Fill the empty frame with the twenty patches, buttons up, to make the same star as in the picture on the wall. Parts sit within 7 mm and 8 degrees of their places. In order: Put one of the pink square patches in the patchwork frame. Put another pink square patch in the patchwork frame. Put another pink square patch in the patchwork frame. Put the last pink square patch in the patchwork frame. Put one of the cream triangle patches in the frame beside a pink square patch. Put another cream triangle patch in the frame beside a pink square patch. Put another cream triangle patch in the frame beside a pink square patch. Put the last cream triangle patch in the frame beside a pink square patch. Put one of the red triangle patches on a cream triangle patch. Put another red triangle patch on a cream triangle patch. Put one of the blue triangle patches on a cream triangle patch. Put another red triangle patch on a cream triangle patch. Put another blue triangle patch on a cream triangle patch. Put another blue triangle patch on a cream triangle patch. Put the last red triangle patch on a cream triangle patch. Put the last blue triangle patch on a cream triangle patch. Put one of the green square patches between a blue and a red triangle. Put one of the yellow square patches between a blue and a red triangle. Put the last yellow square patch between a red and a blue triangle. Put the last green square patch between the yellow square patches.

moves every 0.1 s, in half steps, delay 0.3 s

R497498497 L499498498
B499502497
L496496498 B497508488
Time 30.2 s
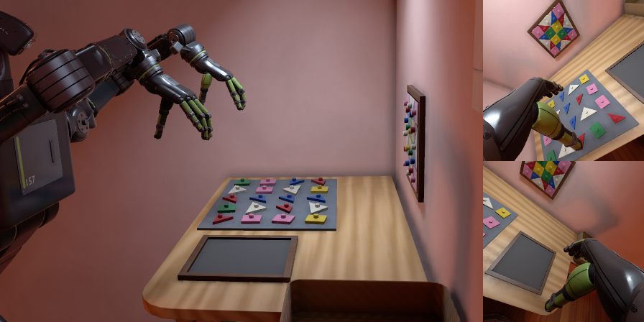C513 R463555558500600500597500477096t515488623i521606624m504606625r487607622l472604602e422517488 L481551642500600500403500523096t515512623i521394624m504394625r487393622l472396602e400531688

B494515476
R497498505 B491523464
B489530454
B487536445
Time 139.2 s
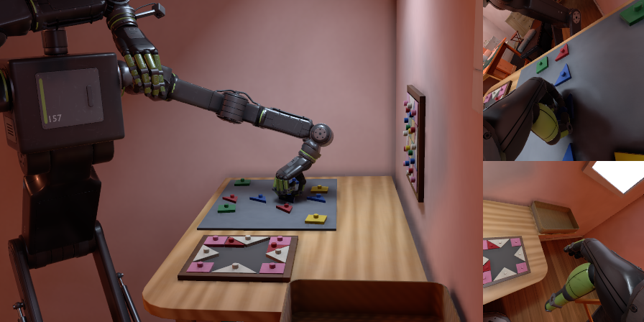C513 R447529557499600500557500418096t515488623i521606624m504606625r487607622l472604602e369491533 L530629666500600500598500518004t517468606i518443608m507457574r490460566l479461559e488559688

L492462478500492500500m500500497l501499498
L490462457500484500500m500500497r500500497l500500498e502486506
L486466431500476500500m500500497l500500498
L482474413500470500500m500500497r500499497l500500498
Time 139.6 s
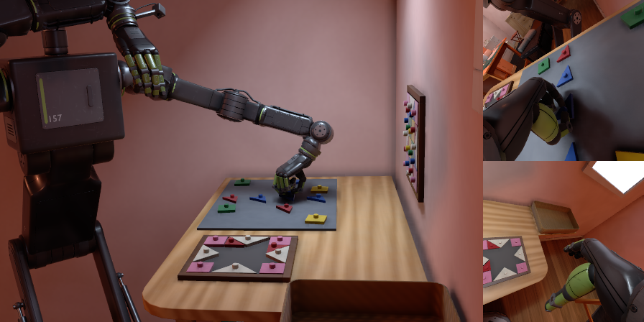C513 R447529557499600500557500418096t515488623i521606624m504606625r487607622l472604602e369491533 L530625666500600500598500518002t518467606i519443608m507457570r490460562l479460556e488557690

L479484403499466498500
L477492401499466498500m500499497r500499498l500499498
L476496400498464501500
L473496400500464500500
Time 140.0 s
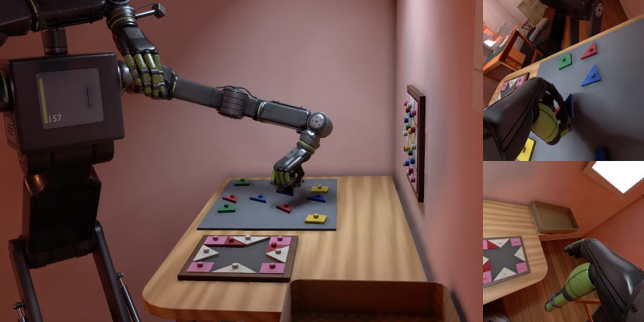C513 R447529557499600500557500418096t515488623i521606624m504606625r487607622l472604602e369491533 L527619652500600501594500534002t518466606i519443608m507457566r490460559l479460553e489556690

L472496401499464498500m500499499r500499499
L470498402499464498500
L467498402500464500500
L465496402499464498500
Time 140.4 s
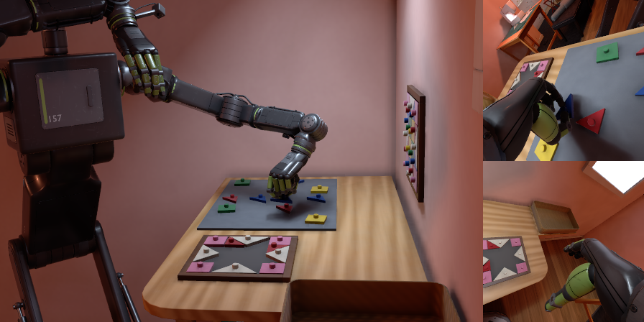C513 R447529557499600500557500418096t515488623i521606624m504606625r487607622l472604602e369491533 L522618629500600501581500558003t518466606i519443608m507456563r490459557l478459551e488562686

L462496404499464498500
L458498407500464500500e494522474
L454498408497464500500
L453498409499464498500
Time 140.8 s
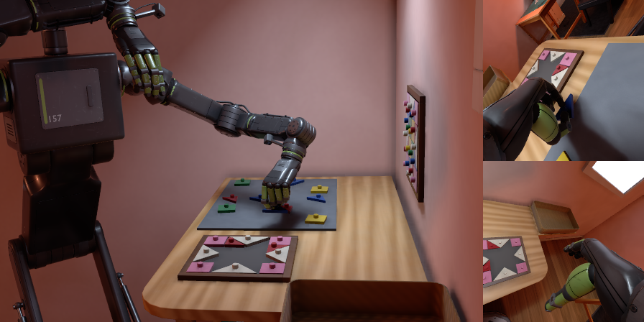C513 R447529557499600500557500418096t515488623i521606624m504606625r487607622l472604602e369491533 L516618607500600501563499578003t518466606i519443608m507455563r490458556l478459551e486569681

L451498411500462500500
L448496410500462500500
L444496411499464498500
L442496413499464498500
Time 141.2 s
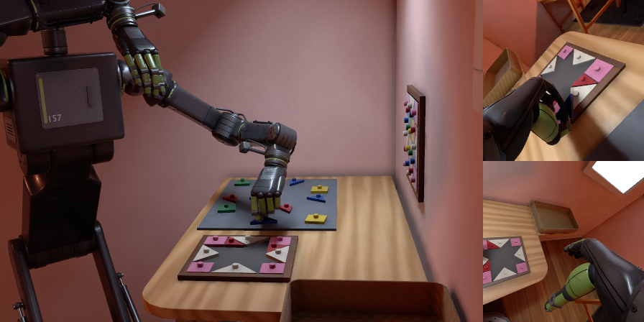C513 R447529557499600500557500418096t515488623i521606624m504606625r487607622l472604602e369491533 L507618587500600501539499592003t518466606i519443608m507455563r490458556l478459551e485574674

L442496413499464498500
L443500417500466500500
L445504426500468500500
L454510439499474498500
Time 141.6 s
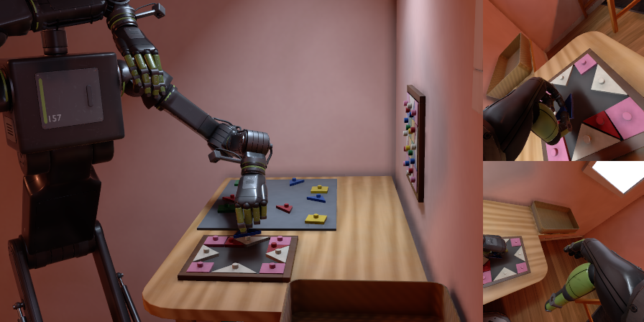C513 R447529557499600500557500418096t515488623i521606624m504606625r487607622l472604602e370491533 L495618567500600501512499599003t518466606i519443608m507455563r490458556l478459551e482581662

L468518456499482498500
L479522475499488498500
L491522492
L497516500
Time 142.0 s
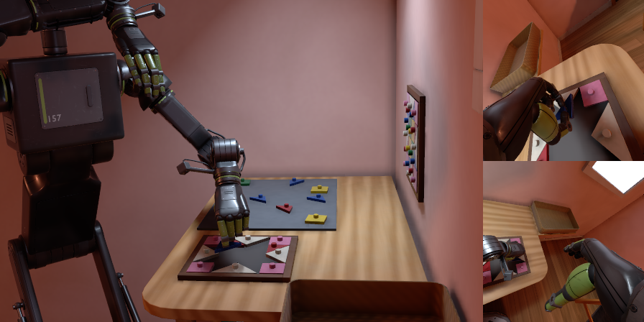C513 R447529557499600500557500418096t515488623i521606624m504606625r487607622l472604602e370491533 L484620550500600500488500599003t518466606i519443608m507455563r490458556l478459551e475588647

L498506501
hold
hold
hold
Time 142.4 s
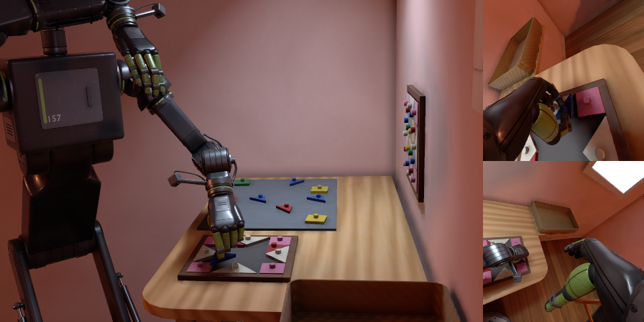C513 R447529557499600500557500418096t515488623i521606624m504606625r487607622l472604602e370491533 L482624547500600500483500599003t518466606i519443608m507455563r490458556l478459551e472590644

L500502500500498500500
L500506500500496500500
L497508500500496500500
L497508500
L496508498
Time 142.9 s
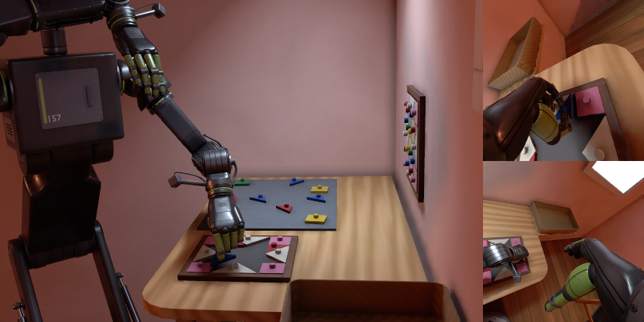C513 R447529557499600500557500418096t515488623i521606624m504606625r487607622l472604602e370491533 L482625547500600500483500598003t518466606i519443608m507455563r490458556l478459551e472590644

L496508498
L496506498
L495504497
L495502497
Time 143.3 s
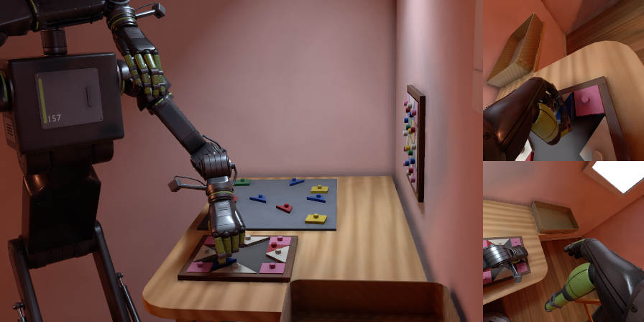C513 R447529557499600500557500418096t515488623i521606624m504606625r487607622l472604602e370491533 L482627546500600500481500598003t518466606i519443608m507455563r490458556l478459551e471591644

L495502497
hold
hold
Lt500497499i501506497r499499499
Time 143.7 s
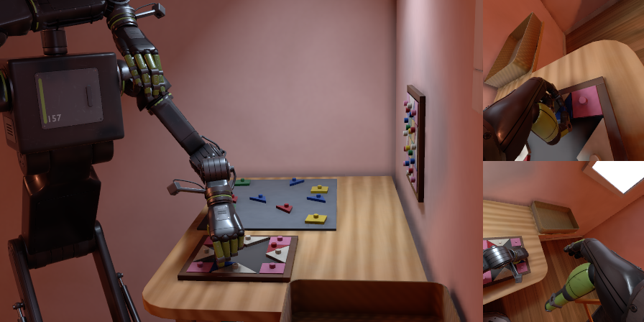C513 R447529557499600500557500418096t515488623i521606624m504606625r487607622l472604602e370491533 L482629546500600500481500598003t518466606i519443608m507455563r490458556l478459551e470592644

hold
Lt500498499i500505497
Lt500499499i500501499r501500500
Lt500501500i500499500
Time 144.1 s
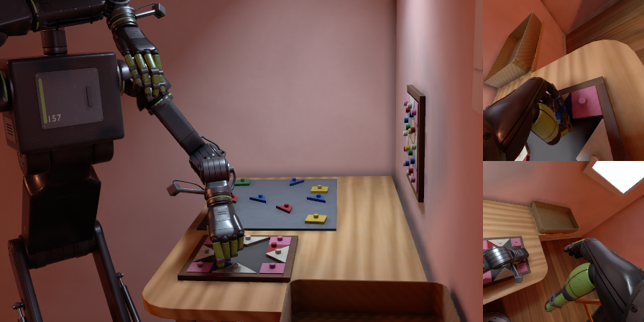C513 R447529557499600500557500418096t515488623i521606624m504606625r487607622l472604602e370491533 L481629545500600500481500598003t518467606i519443608m507455563r490457556l478459551e470592644

Lt500504501i500497500
Lt500506501i500495500
Lt500509501i499490500m500501505r499500503l500501504
L498496501t500504500i499492500m500502507r499501504l500501503
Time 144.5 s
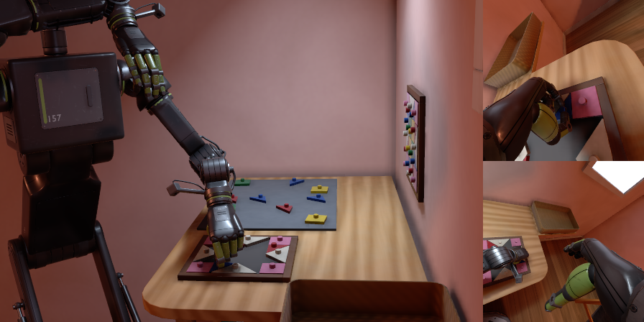C513 R447529557499600500557500418096t515488623i521606624m504606625r487607622l472604602e370491533 L481629545500600500481500598004t517467606i518442608m507455563r491457556l478459551e470592644

Lt500501499i499496500m500502507r500502507l500500504
Lm499500506r500502505l500500503
L498488501m499500505r500499503l500500503
L498478504r500500502
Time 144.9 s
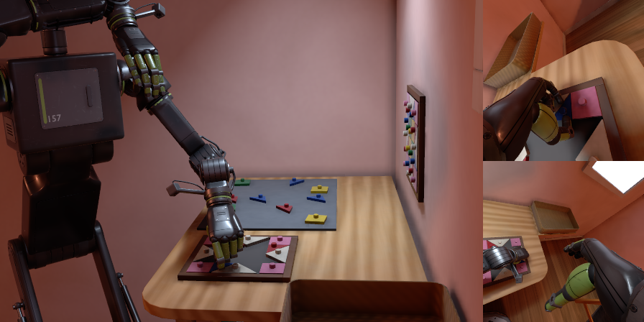C513 R447529557499600500557500418096t515488623i521606624m504606625r487607622l472604602e370491533 L481629545500600500481500598016t517475607i518433608m507456567r490458559l478460554e470592644

L499470517r500500502l500500502
L500468537
L500470562r500501501
L502476587l501501501
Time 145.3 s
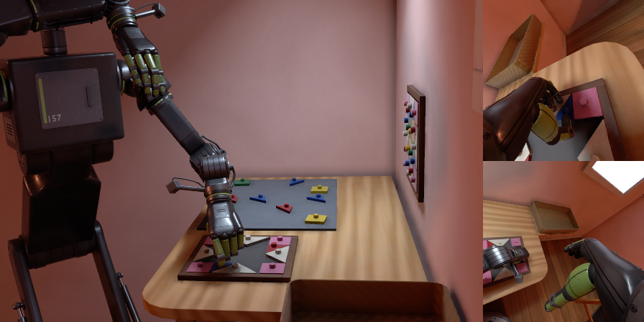C513 R447529557499600500557500418096t515488623i521606624m504606625r487607622l472604602e370491533 L481627546500600500481500598015t517474606i517432608m506457574r490459564l478459557e470591644

L502486602r500500501
L503492610501498502500l501501501e505484605
L504496611
L503498610
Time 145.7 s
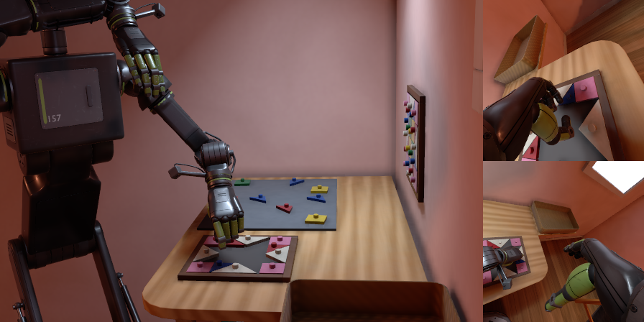C513 R447529557499600500557500418096t515488623i521606624m504606625r487607622l472604602e370491533 L482621559501600500481500598015t517474606i517432608m506457574r490460566l478460559e473590656

L503498612
L503500612
L502498608e482426606
L500498602e453452594
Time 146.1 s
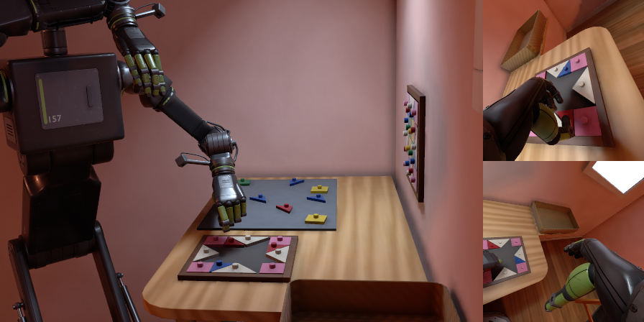C513 R447529557499600500557500418096t515488623i521606624m504606625r487607622l472604602e370491533 L483620583500600500480500598015t517474606i517432608m506457574r490460566l479461560e474583681

L501500604501498502500e420482585
L503500612e406480581
L503500615e404470575
L504500614e391488557
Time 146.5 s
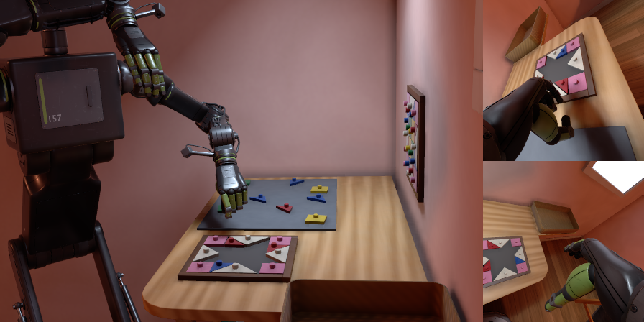C513 R447529557499600500557500418096t515488623i521606624m504606625r487607622l472604602e369491533 L484620609500600499481501598015t517474606i517432608m506457574r490460566l479461560e464569710

L504502614502498499500e379508536
L501502614e378518519
L500500612e389524502
L499500611e403530487
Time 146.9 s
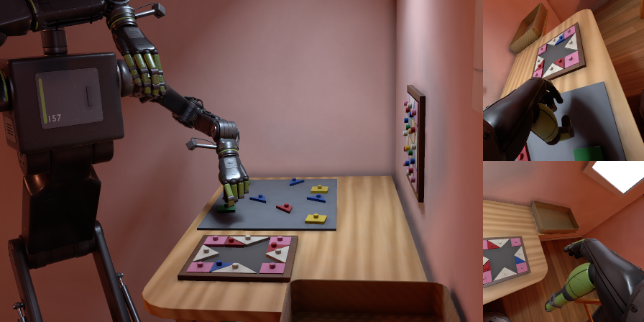C513 R447529557499600500557500418096t515488623i521606624m504606625r487607622l472604602e369491533 L485620631500600499480501598015t517474606i517432608m506457574r490460566l479461560e447565721

L499506605e421538475
L502514595e442546465
L499522574e465542464
L497524549e482524479
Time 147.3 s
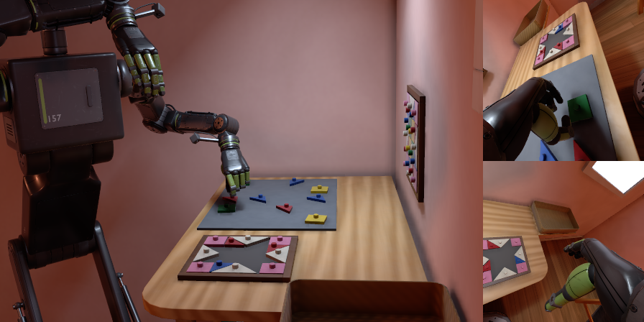C513 R446529557499600500557500418096t515488623i521606624m504606625r487607622l472604602e370491533 L486620656501600499479501598015t517474606i517432608m506457574r490460566l479461560e422570723

L499516524e496508493
L500506506501500502500e502502499
hold
hold
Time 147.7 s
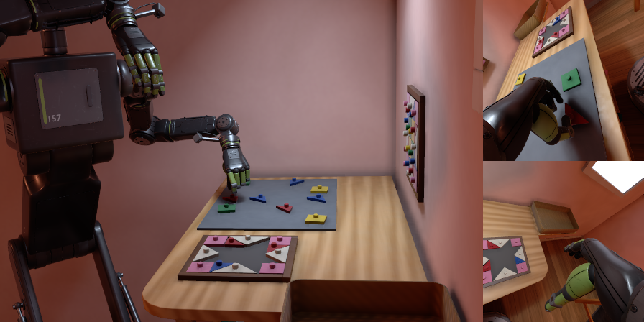C513 R446529557499600500557500418096t515488623i521606624m504606625r487607622l472604602e370491533 L486624673501600499479501598015t517474606i517432608m506457574r490460566l479461560e412577716

hold
hold
hold
hold
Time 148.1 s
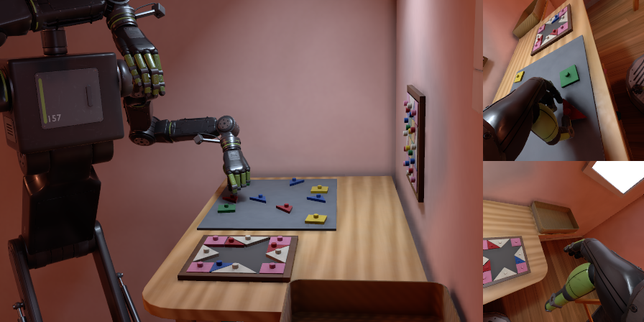C513 R446529557499600500557500418096t515488623i521606624m504606625r487607622l472604602e370491533 L486625674500600500479500598015t517474606i517432608m506457574r490460566l479461560e412578716

hold
L499510498t500495500i501505500
L497520497
L499518498i501506500
L500508500t500498500i500505500
L499502498i500505500
Lt500498500i500506500
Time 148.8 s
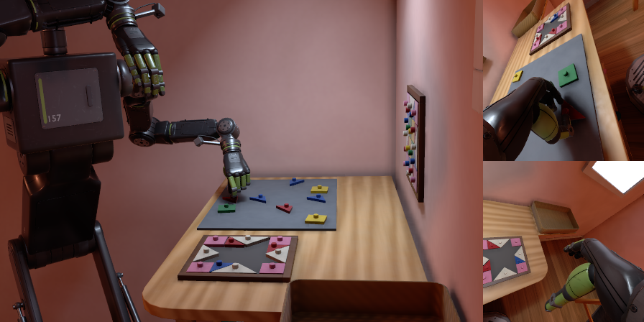C513 R446529557499600500557500418096t515488623i521606624m504606625r487607622l472604602e370491533 L486627673500600500479500598010t517471606i518436608m506457574r490460566l479461560e412578716

Lt500497500i501506500
Lt500496500i501506500
Lt500499499i500502498r500500499
L498498501t501496497i501504496m500500498r500500497l500500498
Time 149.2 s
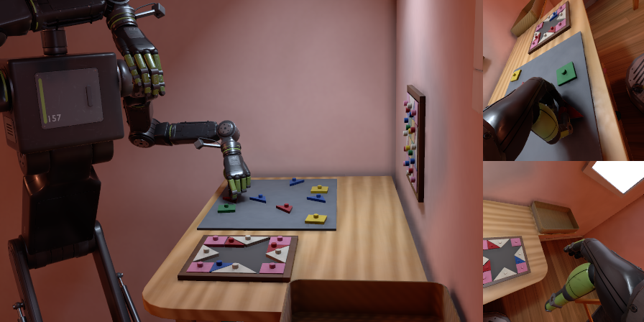C513 R446529557499600500557500418096t515488623i521606624m504606625r487607622l472604602e370491533 L486629673500600500479500598004t517468607i518441609m506457574r490460566l479461560e412579715

L498490501m501500497
L499478496t500495498i501506497r500500497l501500497
L497468484500506500500m500500497r500500497
L496462470500512500500t500497499i501505498m500500497r500500497l501500498
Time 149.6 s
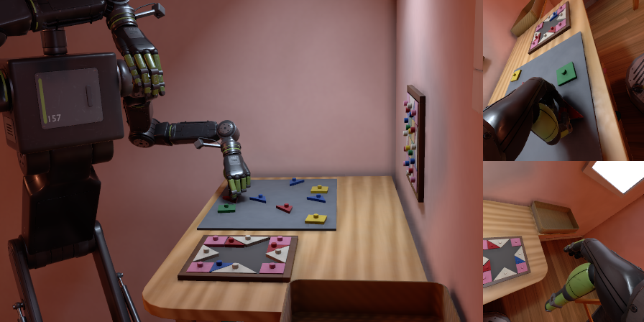C513 R446529557499600500557500418096t515488623i521606624m504606625r487607622l472604602e370491533 L486628674500600500479500598003t518467606i519443608m506457573r490460564l479461559e412579715

L495464447500520500500t500498499i501504498m500500497r500500497l500500498
L495470426500528500500r500499498
L492480413500534500500m500499499l500499499
L491488408500536500500
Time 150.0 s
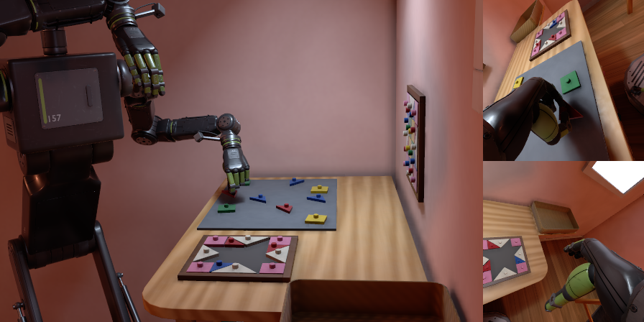C513 R446529557499600500557500418096t515488623i521606624m504606625r487607622l472604602e370491533 L486622669500600500486500599002t518467607i519443609m507457569r490460561l479461556e414577717

L491494406500536500500
L490496404498536501500
L490498404498536501500i500505498
L491498406499536498500t500497498i501506497m500500499
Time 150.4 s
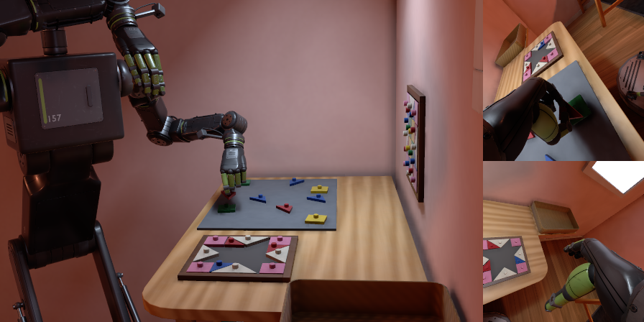C513 R447529557499600500557500418096t515488623i521606624m504606625r487607622l472604602e370491533 L484618650500600501512499599003t518467607i519442609m507456567r491459560l479460554e428579716

L490496407499536498500m500500498r499499499l500500499
L488496405498536501500t500496498r499499498l500499498
L488498405498538501500i501507496m500499498e582512426
L488498405497538500500m500499498r500499498l500499498e571516414
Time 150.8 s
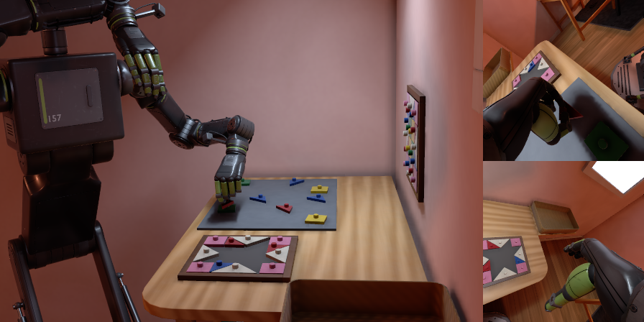C513 R447529557499600500557500418096t515488623i521606624m504606625r487607622l472604602e370491533 L482618629500600501539499592003t518467607i518443609m507456567r491459560l479460554e448581709

L488496405497536500500m500499498r500499498
L488496405497536500500
L488496405497536500500
L487496404498536501500
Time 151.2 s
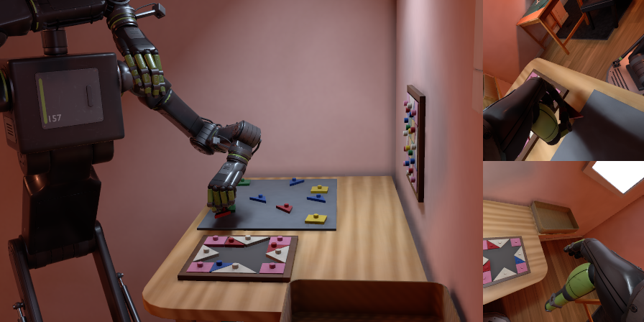C513 R447529557499600500557500418096t515488623i521606624m504606625r487607622l472604602e370491533 L480618608500600501563499578003t518467607i518443609m507455564r490458557l478458552e466583693

L487496407500536500500
L487496407499538498500
L487494407497538500500
L488496408499536498500
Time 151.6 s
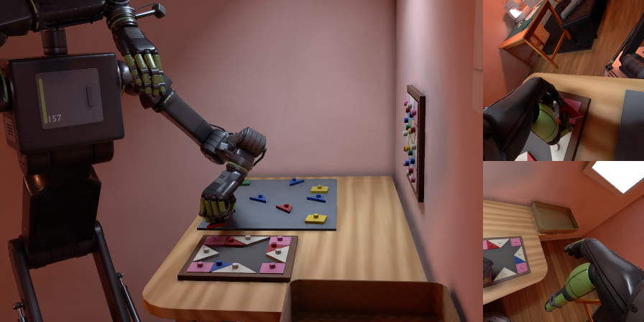C513 R447529557499600500557500418096t515488623i521606624m504606625r487607622l472604602e370491533 L478618587499600501582500557003t518467607i518443609m507455563r490457556l478458551e476586669

L489500412499534498500
L490506422499530498500
L491514442499522498500
L493520464500514500500
